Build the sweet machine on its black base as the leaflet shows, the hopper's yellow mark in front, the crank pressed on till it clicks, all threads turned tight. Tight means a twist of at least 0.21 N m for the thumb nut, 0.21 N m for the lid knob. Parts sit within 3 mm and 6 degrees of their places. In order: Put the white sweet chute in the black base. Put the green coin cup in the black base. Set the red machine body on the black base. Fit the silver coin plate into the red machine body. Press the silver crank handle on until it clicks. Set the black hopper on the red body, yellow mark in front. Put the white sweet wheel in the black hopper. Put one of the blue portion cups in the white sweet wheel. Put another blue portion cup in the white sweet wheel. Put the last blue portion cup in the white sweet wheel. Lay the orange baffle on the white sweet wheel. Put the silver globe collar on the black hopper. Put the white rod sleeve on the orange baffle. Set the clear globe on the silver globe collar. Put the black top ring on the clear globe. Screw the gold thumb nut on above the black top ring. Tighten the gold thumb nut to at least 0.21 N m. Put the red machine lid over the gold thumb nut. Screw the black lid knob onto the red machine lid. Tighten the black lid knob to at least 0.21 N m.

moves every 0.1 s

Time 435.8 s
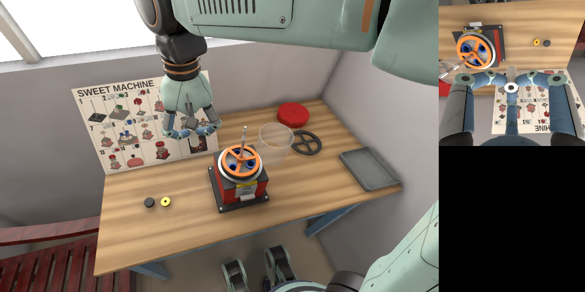C552 R484584326500600501405500532016t500482632i514508631m487508632e544510262

R543470507500498499500
R544473507500498499500
R543480506500498499500
R538488505
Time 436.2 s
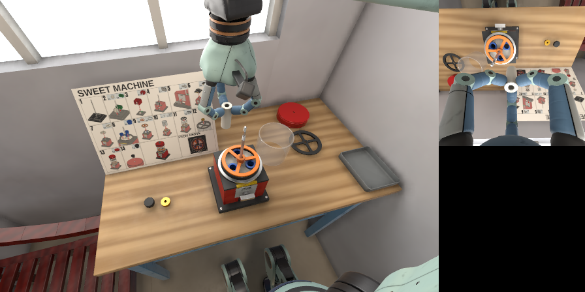C552 R505571329500600500404500529016t500482632i514508631m487508632e550508254

R529496504500499499500
R519502502
R509503501
hold
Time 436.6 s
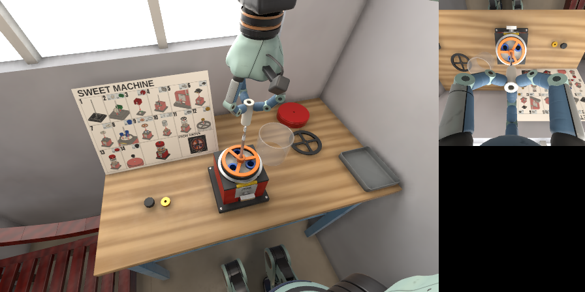C552 R514571330500600500404500528016t500482632i514508631m487508632e550508250

hold
Ri495496497m504496497
hold
hold
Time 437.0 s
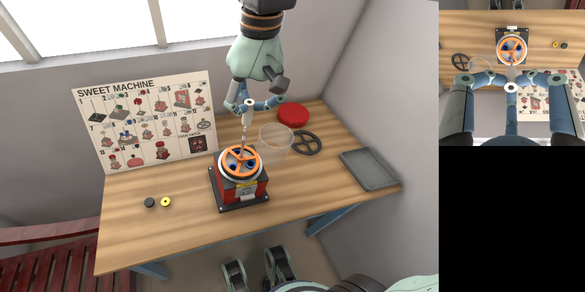C552 R514571330501600500404500528016t500482632i514508631m486507632e550508251

hold
R500502500
R500504500
R500505500
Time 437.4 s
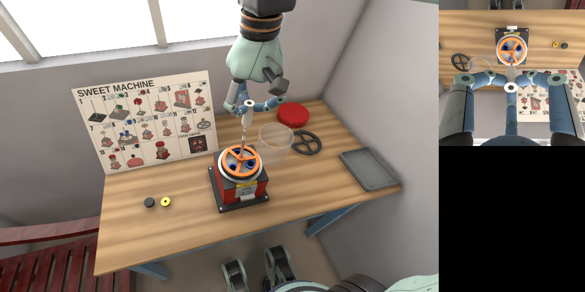C552 R514572330501600500404501528016t500482632i514508632m486507632e550508251

R500506500
R500506500
R500505500
R500505500
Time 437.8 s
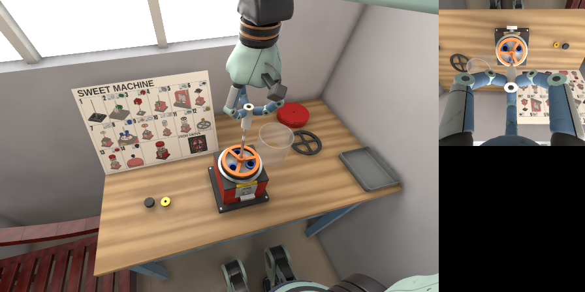C552 R514574330501600500404501528016t500482632i514508632m486507632e550508251

R500506500
R500506500
R500506500
R500506500
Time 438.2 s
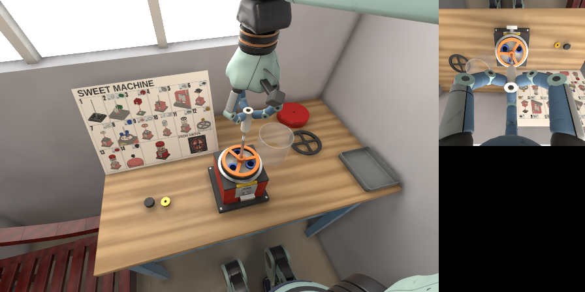C552 R514577330501600500404501528016t500482632i514508632m486507632e550508251

R500505500
R500505500
R500506500
R500506500
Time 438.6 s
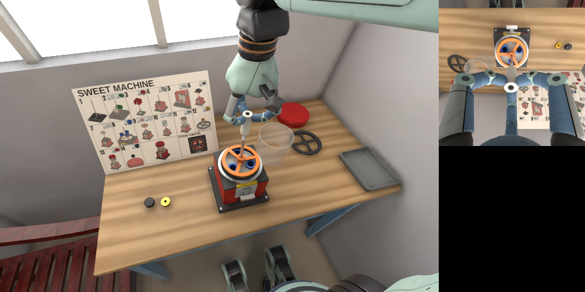C552 R514579330501600500404501528016t500482632i514508632m486507632e550508251

R500506500
R500505500
R500505500
R500506500
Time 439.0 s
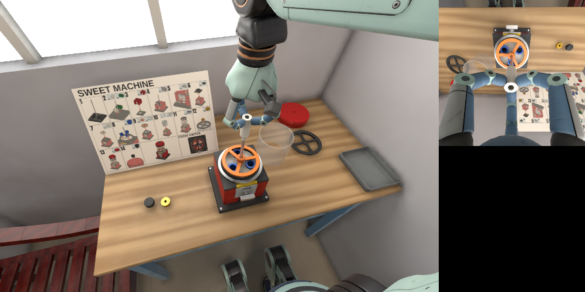C552 R514581330501600500404500528016t500482632i514508632m486507632e550508251

R500506500
R500506500
R500505500
R500505500
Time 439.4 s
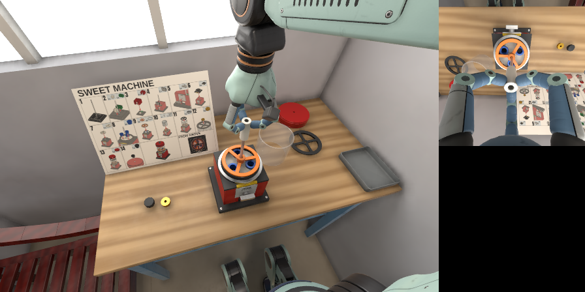C552 R514584330501600500404501528016t500482632i514508632m486507632e550508251

R500506500
R500506500
R500506500
hold
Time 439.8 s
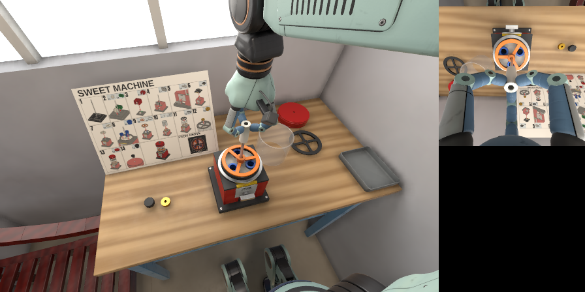C552 R514587330501600500404501528016t500482632i514508632m486507632e549508252

R500501500
hold
hold
R500507500
R500514500
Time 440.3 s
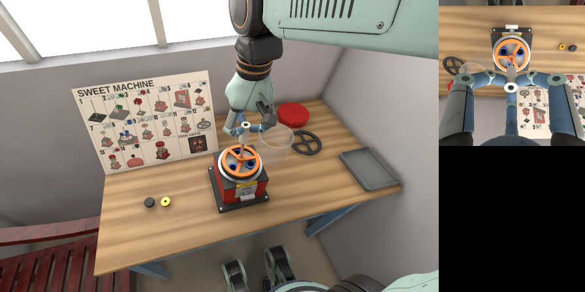C552 R514588330501600500404501528016t500482632i514508632m486507632e549508252

R500517500
R500516500
R500516500
R500517500
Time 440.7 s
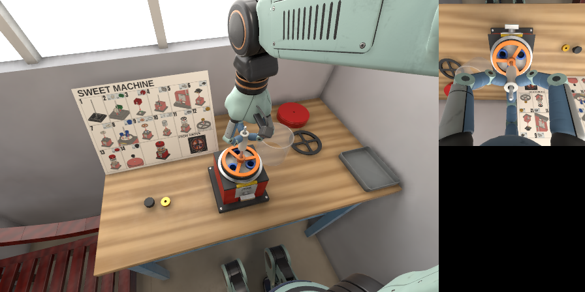C552 R514595330501600500404500528016t500482632i514508632m486507632e549508254

R500517500
R500516500
R500513500
R500508500
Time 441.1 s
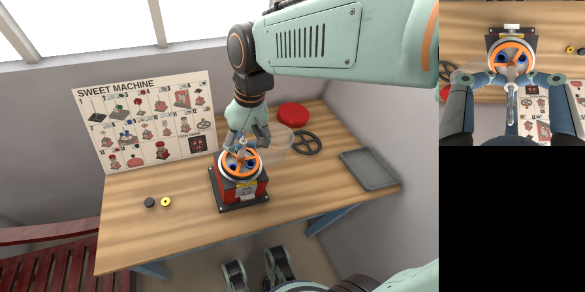C552 R514602330501600500404501528016t500482632i514508632m486507632e548509256

R500504500
hold
hold
hold
R500501500t500505497i495495496m504497498
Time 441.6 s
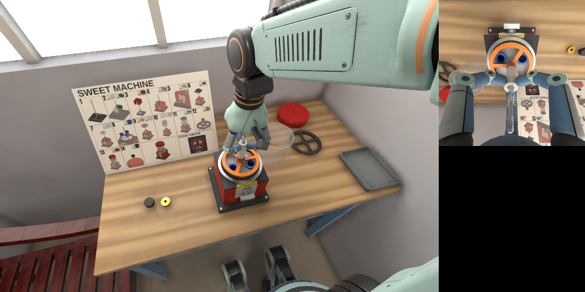C552 R514603330501600500404500528016t500482632i514508632m486507632e548509256

R500504500
R500505500
R500504500
hold
R500500500
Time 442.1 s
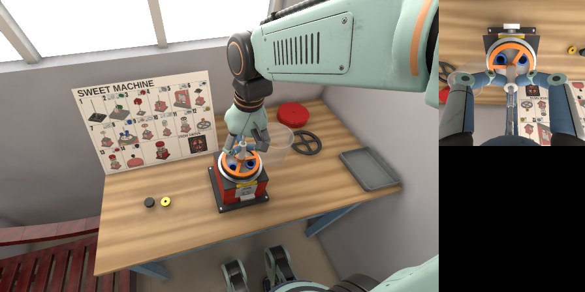C552 R514605330501600500404501528016t500483631i514507631m486507632e547509256

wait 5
Rt500503498i497497498m503498498
Rt500501500i499499500m501499500
Rt500498500i501501500m499501500
Rt500496500i503502500m497502500
Rt500494500i506503500m494504500
Rt500494500i506504500m494504500
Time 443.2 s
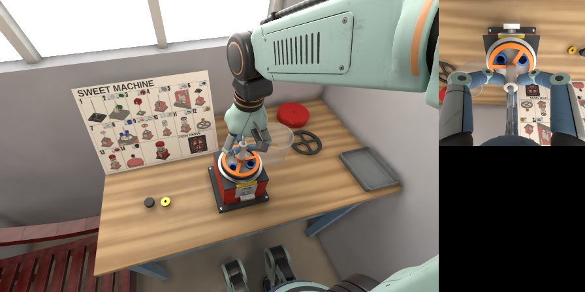C552 R514605330501600500404501528026t500477632i517509632m482510632e547509256

Rt500498501i504503501
hold
R500496501
R500486502
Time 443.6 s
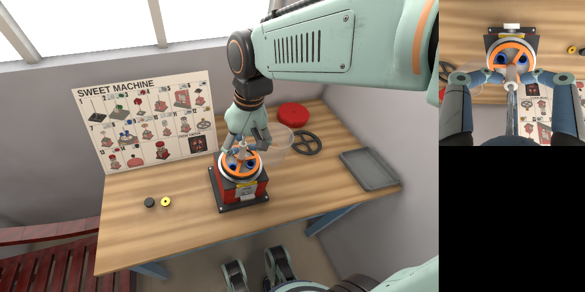C552 R514603330501600500404500528031t500476633i520512632m479512632e548509256

R499478505t500492500i507504500m493504500
R499477514t500489506i518510514m483510514
R500482523500499500500t500475513i527515514m474515514
R505488528t500468513i528516511m472516511
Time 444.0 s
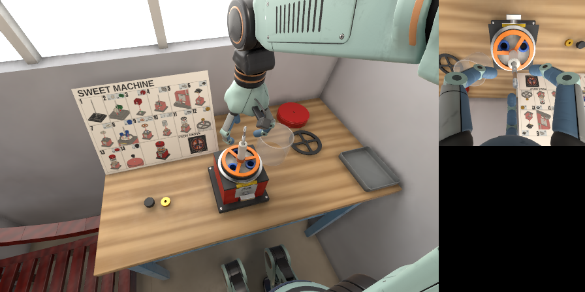C552 R514594338501600500404500527074t500459642i540523645m460523645e547509258

R511493528t500463508i533519503m467519504
R517499526t500469502i525515500m474515500
R520504523t500479499m484510499
R523507520i506504499
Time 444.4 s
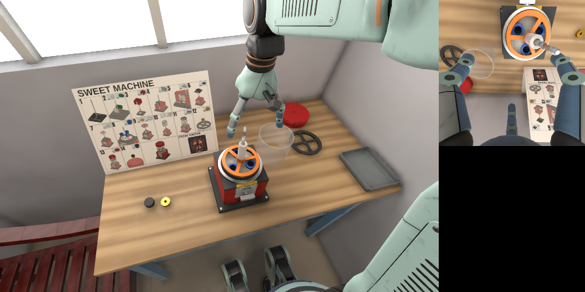C552 R522595349500600500404500527142t500422647i569540647m431540647e544511266

R524510518t500495500
R524512516
R525515515500499500500
R524516514t500501500
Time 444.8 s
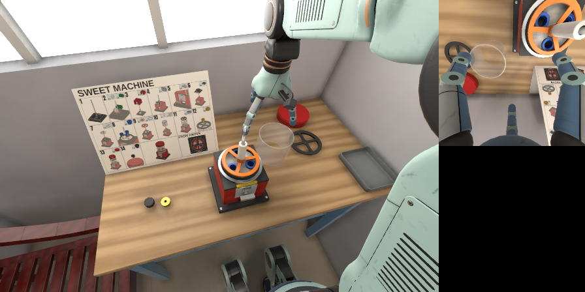C552 R532600355500600500403500526142t500418647i570541646m430541646e544513271

R523517512
R523519511
R523520510
R521522510501499499500
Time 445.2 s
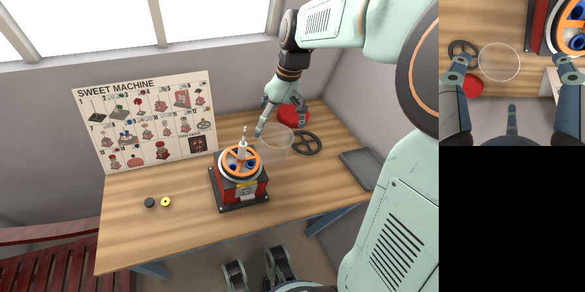C552 R542609360500600500403500526142t500419647i570541646m430541646e545515277

R519523509
R516525508
R512525507500500500500
R508522506
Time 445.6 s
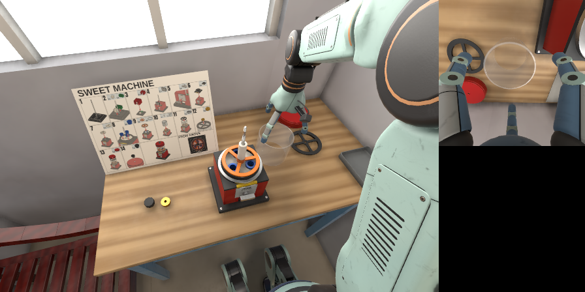C552 R549619363500600500403500525142t500419647i570541646m430541646e546518284

R504515504
R501507501
R500502500
R500500500
hold
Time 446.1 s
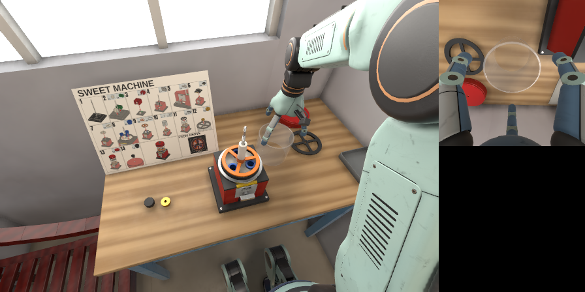C552 R549622364500600500403500525142t500419647i570541646m430541646e547519286

hold
R500508500
R500517500
R499520500
